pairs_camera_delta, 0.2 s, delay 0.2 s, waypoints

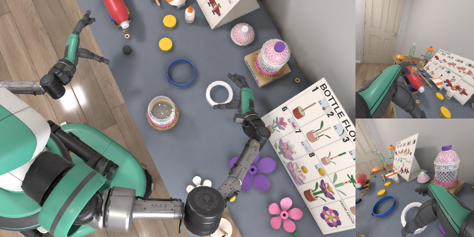R 155 -90 1337, -66 -27 70, 44 -89 8, 96, tips 15 -12 123, 21 105 124, 4 106 125, -12 107 121, -29 105 102. L -249 -256 1280, 77 -31 56, 33 94 7, 96, tips 14 28 116, 25 -134 107, 4 -113 124, -13 -113 120, -28 -114 95. Base. Camera 1370, 0 -19 -98

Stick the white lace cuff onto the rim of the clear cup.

R: position x=-10 y=-3 z=+36 rotation rx=+0.2 ry=+0.0 rz=+0.3 thumb thumb_x=+0 thumb_y=+0 thumb_z=+0 index index_x=+0 index_y=+0 index_z=+0 middle middle_x=+0 middle_y=+0 middle_z=+0 ring ring_x=+0 ring_y=+0 ring_z=+0 little little_x=+0 little_y=+0 little_z=+0 | L: position x=+0 y=+0 z=+0 thumb thumb_x=+0 thumb_y=+2 thumb_z=-2 index index_x=+0 index_y=+0 index_z=+0 middle middle_x=-1 middle_y=+0 middle_z=-1 ring ring_x=+0 ring_y=+0 ring_z=+0 little little_x=+0 little_y=+0 little_z=+0 | base forward=+0 left=+0 turn_left=+0.0
